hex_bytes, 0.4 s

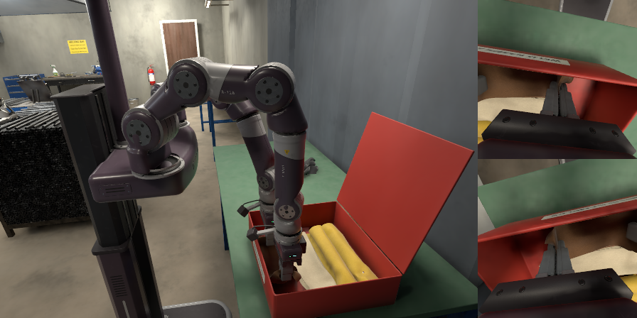R 101 578 542, -1 100 1, -12 -1 99, 7. L 74 580 681, -1 100 1, -12 -1 99, 7. Base. Camera 631, -2 40 92, 100 4 0

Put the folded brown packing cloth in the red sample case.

8177FF904800800800F0581A80290D800800800EBF800800800
